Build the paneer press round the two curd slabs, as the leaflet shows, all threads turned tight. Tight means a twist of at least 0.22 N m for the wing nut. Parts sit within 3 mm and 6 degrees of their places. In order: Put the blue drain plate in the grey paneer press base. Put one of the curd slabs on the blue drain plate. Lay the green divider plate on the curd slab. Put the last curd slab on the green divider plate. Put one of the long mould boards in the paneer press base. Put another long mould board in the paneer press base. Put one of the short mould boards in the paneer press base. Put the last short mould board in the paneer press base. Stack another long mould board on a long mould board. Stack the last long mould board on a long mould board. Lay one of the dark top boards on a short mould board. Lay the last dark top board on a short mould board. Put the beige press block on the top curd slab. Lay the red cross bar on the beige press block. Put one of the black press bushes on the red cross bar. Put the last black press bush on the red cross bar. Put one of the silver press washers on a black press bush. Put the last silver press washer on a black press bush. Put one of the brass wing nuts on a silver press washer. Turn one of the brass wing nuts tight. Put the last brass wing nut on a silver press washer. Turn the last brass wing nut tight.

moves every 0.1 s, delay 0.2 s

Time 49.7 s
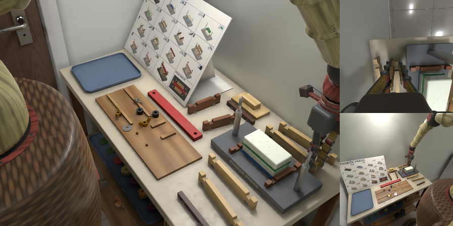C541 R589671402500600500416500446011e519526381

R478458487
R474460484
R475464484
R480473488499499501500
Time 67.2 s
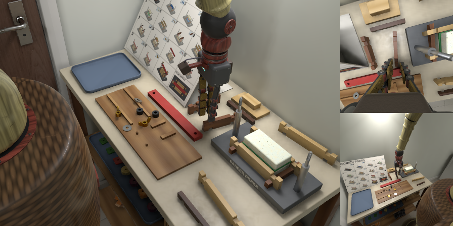C541 R526668440499600500537500407021e489505409

R499510498
R499507498
R499504498
R499502499
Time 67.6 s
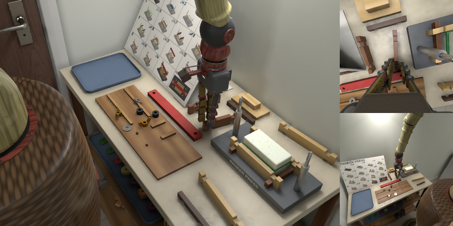C541 R526673440500600500537500407021e491509410

hold
R500498499
R500497499500500500486
hold
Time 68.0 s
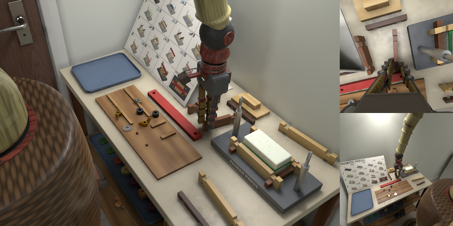C541 R526674440500600500537500407021e491510410

hold
R499499498
hold
hold
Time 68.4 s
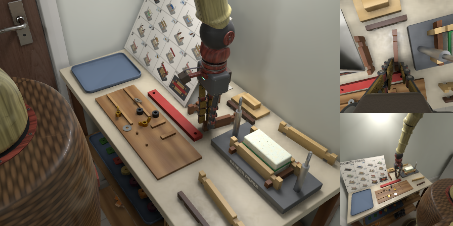C541 R526674440500600500537500407017e491509410

hold
hold
hold
R500498499500500500495
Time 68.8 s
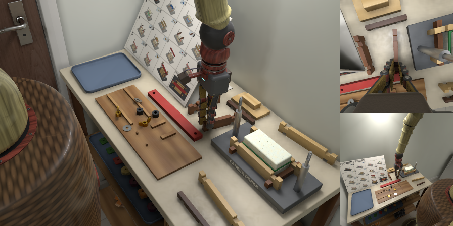C541 R526674440500600500537500407012e491510410

hold
hold
hold
hold
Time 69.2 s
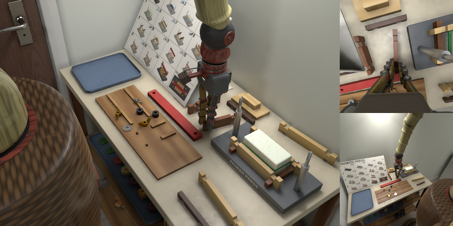C541 R526674440499600500537500407011e491510410

hold
R499486499
R499472499
R500456499
R499449498
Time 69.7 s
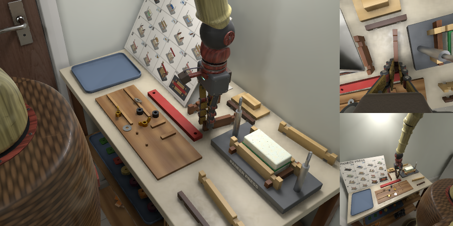C541 R526669440500600500537500407011e489505409

R500444499500500500500
R500444498
R503445495500499500500
R506449489500498501500
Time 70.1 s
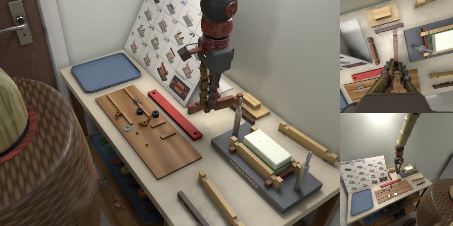C541 R526650440500600500537500407011e482489403

R512458478499496501500
R518469468499493501500
R523485458499492501500
R525497455500491500500
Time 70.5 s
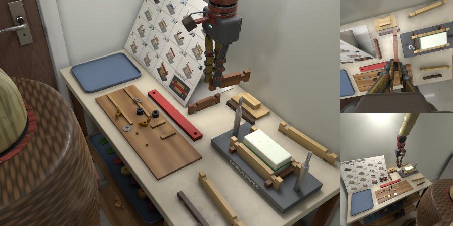C541 R530630432500600500542500409011e478478393

R522513458500492500500
R518524466499493499500
R511534478499495499500
R506537489
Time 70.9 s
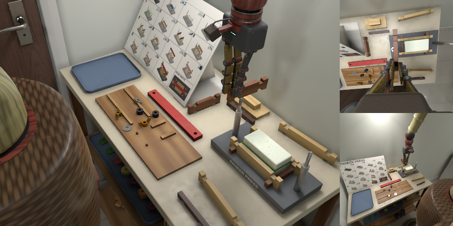C541 R539633417498600501551501414011e485481386

R501532495
R499522498
R498509499
Re509504504
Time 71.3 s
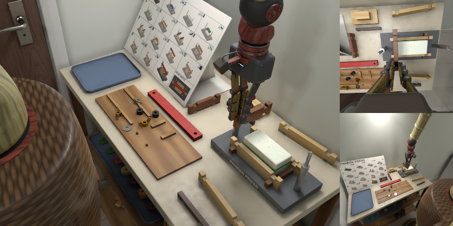C541 R541648413499600500554500416011e491489387

hold
hold
R500504499500499500500
R500509498
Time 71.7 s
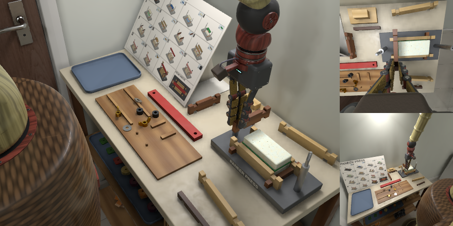C541 R541649413500600500554500416011e492489388

R499511498500499500500
R500510499
R499510499
R499510498
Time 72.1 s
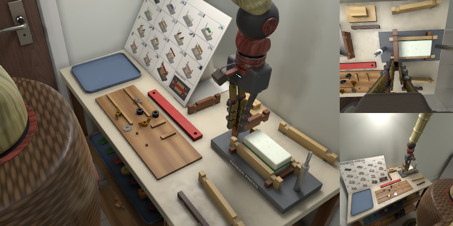C541 R541653412499600499555500417011e494492389

R500509499
R500510499
R499510499
R499510498
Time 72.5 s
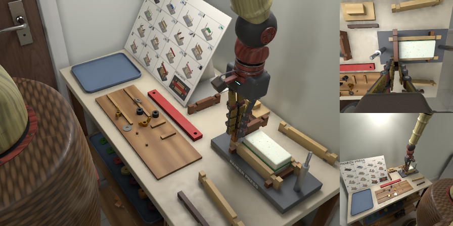C541 R541657413499600499555500417011e496496390

R499510499
R499510498
R499507499
R500503499
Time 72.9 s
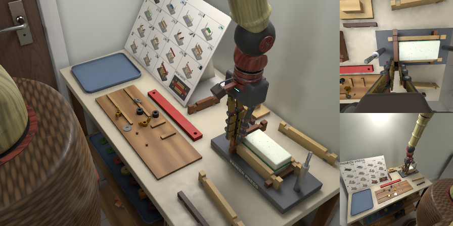C541 R541662412499600499555500417011e498500391

R500500499
hold
hold
R499499498500500500510
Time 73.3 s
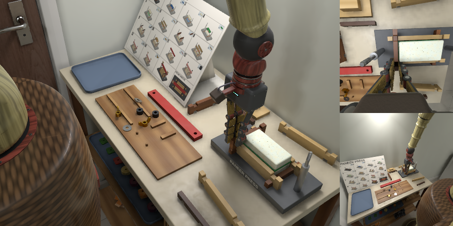C541 R541664412499600499555500417011e499501391

hold
hold
hold
hold
hold
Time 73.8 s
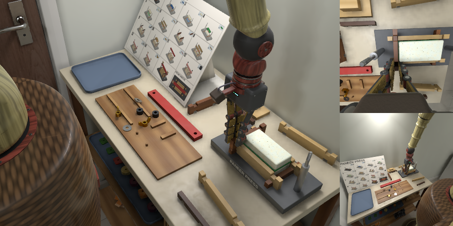C541 R541664412499600499555500417015e498501391

hold
hold
R500485499500500500540
R499473500500501500540
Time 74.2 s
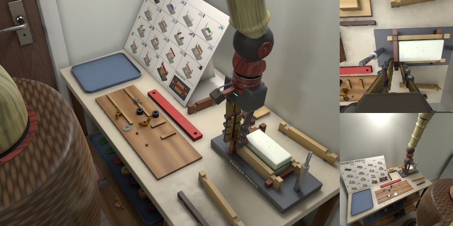C541 R541664412499600499555500417022e498501391

R494471502501505500540
R485480504500511500540
R477491511500521500540
R472499520500529500540
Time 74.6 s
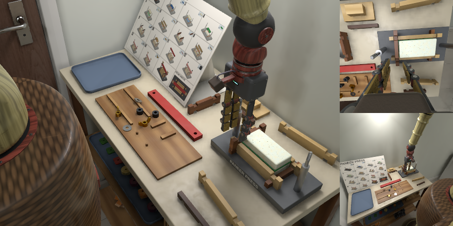C541 R538655413500600500549500413049e493493390

R475504529500535501540
R484503537500537500540
R491503542501538500540
R494504544501538500539
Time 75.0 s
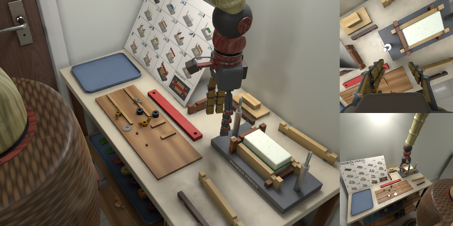C541 R529656428500600499497499400089e489493398

R496504545501538500500
R496504546501538500500
R496503545501538500500
R496503543501537500500
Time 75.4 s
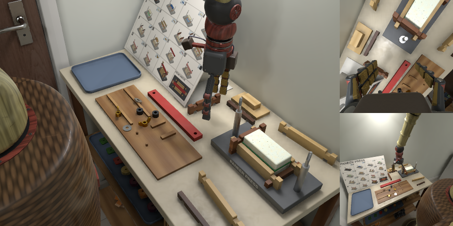C541 R527658444500600499451499413119e486498409

R496505537501531500500
R497507529501525500500
R498511518501516500500
R499513507501508500500
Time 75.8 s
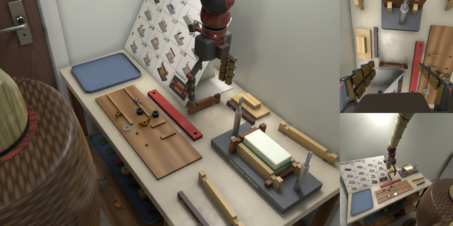C541 R526662462499600499416499446123e485505417

R499509501
hold
hold
hold
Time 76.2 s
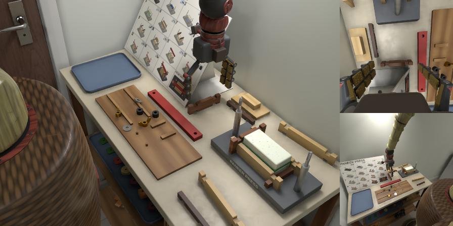C541 R526665463499600500414499449123e485508420

R499508499
R499517498500499500500
R499519498
R500513499
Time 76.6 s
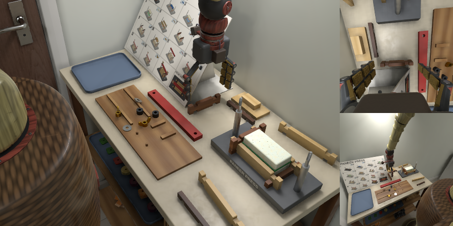C541 R526669463499600500414499449123e486511421

R499511498
R499510498
R499508498
R500504499
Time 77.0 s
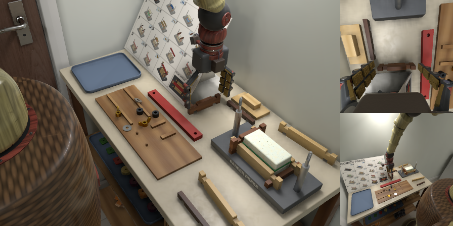C541 R526675463499600500414499448123e487516422

hold
hold
R499498499500500499485
hold
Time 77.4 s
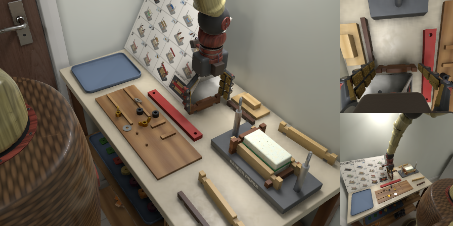C541 R526676463499600500414499448123e488517422

hold
hold
hold
hold
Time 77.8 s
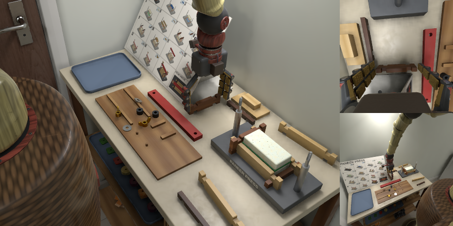C541 R526676463500600500414500448118e487517422

hold
hold
R500499498500500500493
R500499498500500500504
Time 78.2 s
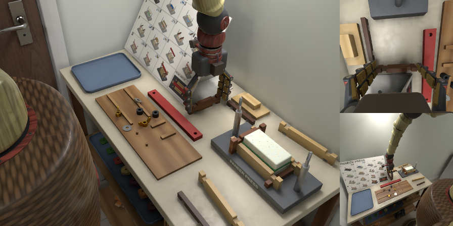C541 R526676463500600500414500448115e487517422

hold
hold
R499499499
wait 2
R499485499
R500470498
R502454496
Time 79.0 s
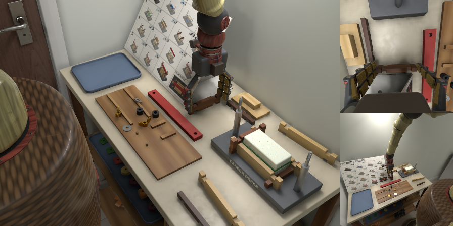C541 R526673463500600500414500448115e487516422

R503447491
R507443487
R511445482
R515451474
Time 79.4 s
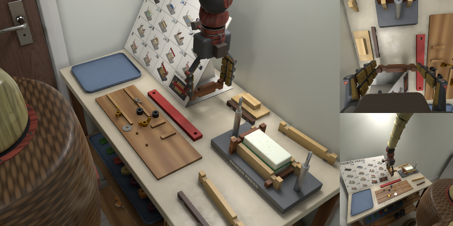C541 R528652459501600500414501448115e483500415

R519456467
R523464461500499501500
R526471457
R527480453499499500500
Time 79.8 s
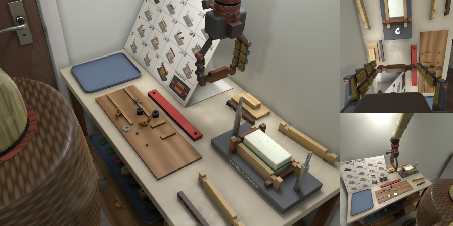C541 R535637448500600501415500448115e482487403

R529486451
R528492450
R529496450
R529498450499499499500
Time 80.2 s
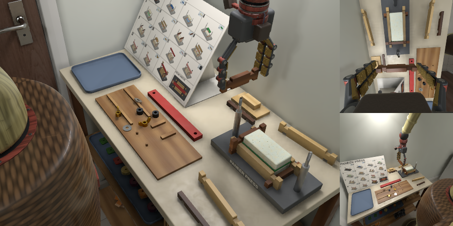C541 R546632428500600500415500447115e486483391

R529499450
R529499450
R528502451500499500500
R527512454
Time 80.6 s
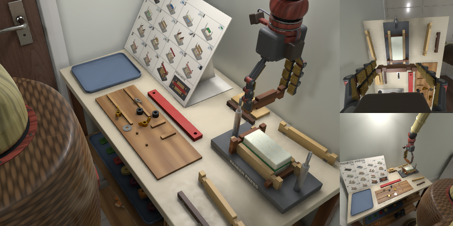C541 R560632405500600500416500446115e492484381

R524523459
R516534470499500499500
R509538482
R503533493
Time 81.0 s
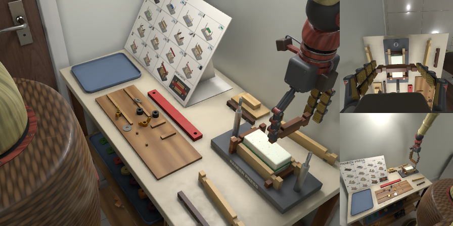C541 R569643390499600500416500446115e501491373

R500523498
R499510501
hold
hold
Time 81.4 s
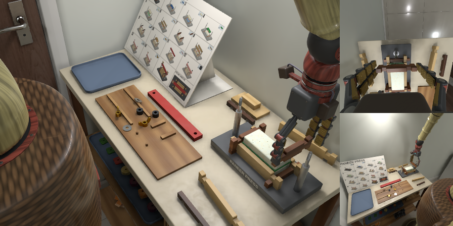C541 R569651389500600500416500445115e506499373

hold
hold
hold
R499499500
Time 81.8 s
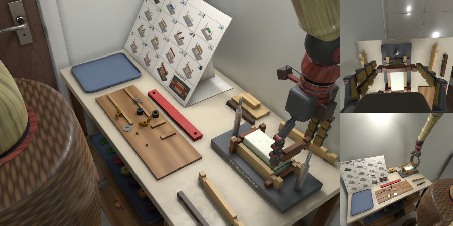C541 R569651389500600500416500445115e506498373

hold
hold
R499498500
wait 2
R498503500
R498507500
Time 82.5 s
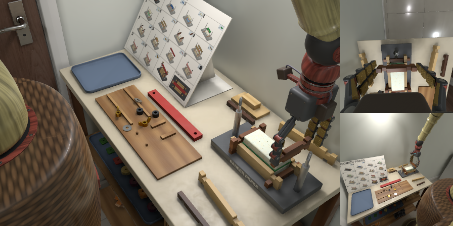C541 R569651389500600500416500445115e506499373

R498510500
R499510499
R499510499
R499510499
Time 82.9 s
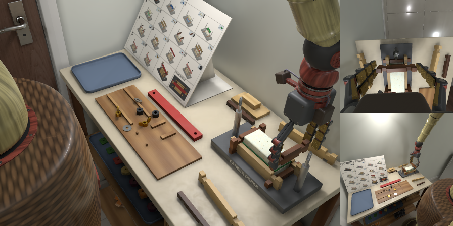C541 R569656390500600500416500446115e507502374

R499510500
R499510500
R499509500
R499510499
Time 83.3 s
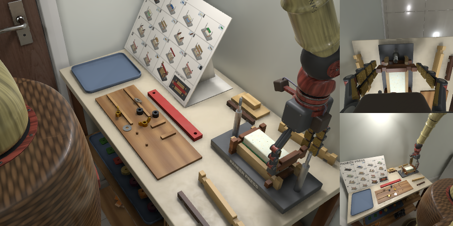C541 R569661390500600500416500446115e509505374

R498510499
R499510499
R499507500
R499504500
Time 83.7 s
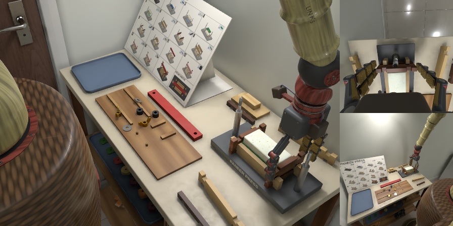C541 R569666389500600500416500446115e511509374

hold
hold
R499499500500500500510
R499499499500500500509
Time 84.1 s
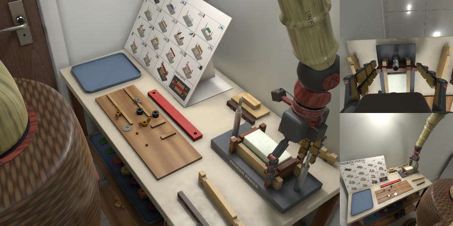C541 R569666389500600500416500445115e511510375

hold
hold
hold
hold
hold
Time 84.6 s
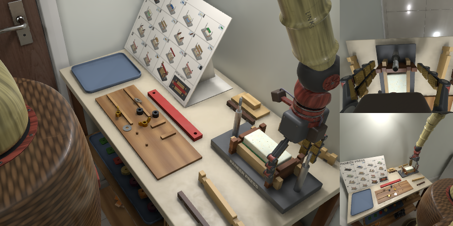C541 R569667389500600500416500445124e511510374

hold
R499498500
R499496500500500500460
R499484500500500500460
R499470500500500500460
R499454500
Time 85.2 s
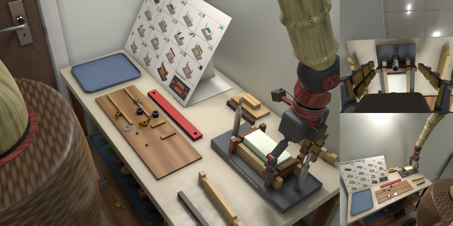C541 R569666389500600500416500445124e511508374

R498446499
R498443499500500500460
R496448497500500501460
R490461492500500501460
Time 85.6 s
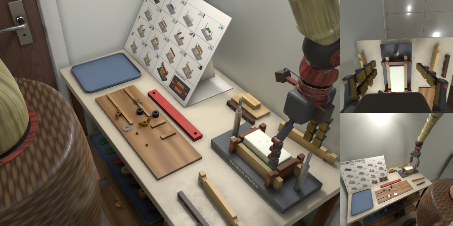C541 R569647389501600500416501445108e503493372

R482477485500501501460
R470497476500501501460
R464511470500502500460
R462523466500503500460
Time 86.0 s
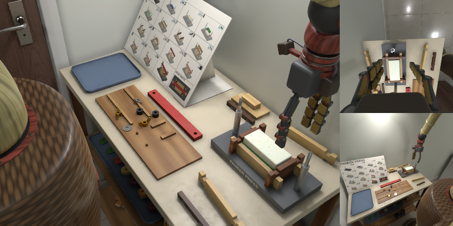C541 R564634385501600500416501446072e495484368

R465530467500503500465
R467536468500503501500
R471538469500504501500
R473536471
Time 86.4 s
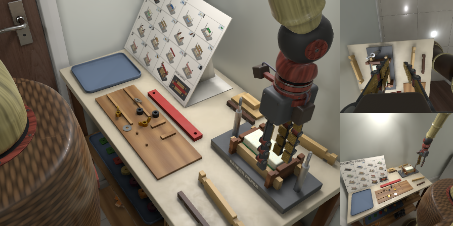C541 R549645372501600501414501449036e495486362

R476532474499503500500
R480524481499503500500
R487515487
R494506494
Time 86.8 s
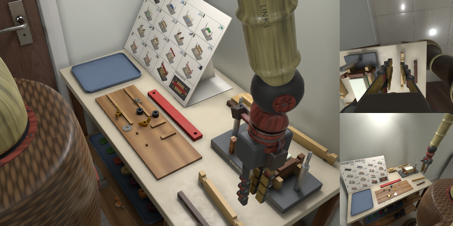C541 R538660361500600500411500453023e500493357

R497502498
hold
hold
R499507500
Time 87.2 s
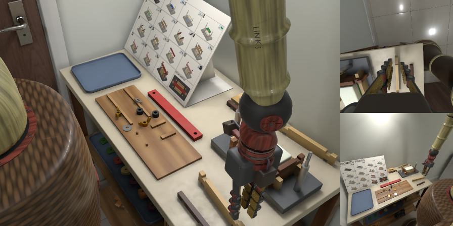C541 R536663358500600500411500454023e500495356

R499516499
R498519499
R499514500
R499510500
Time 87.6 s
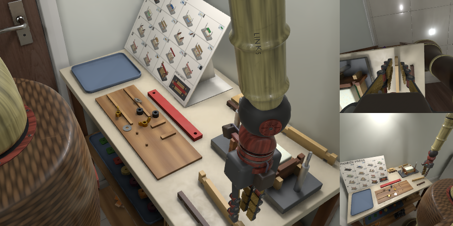C541 R536668358499600500411500454023e503500356

R498510500
R499508500
R500504501
hold
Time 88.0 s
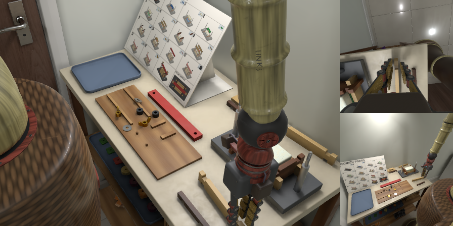C541 R536673358500600500411500454023e505504356

R498499500
R498499500500500500484
Re507500500
hold
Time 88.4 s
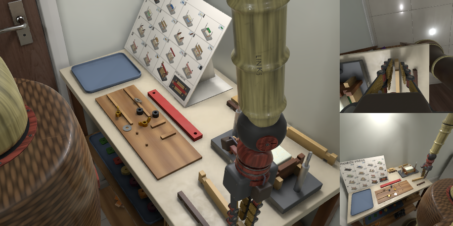C541 R536674358500600500411500454023e506504356

hold
hold
hold
hold
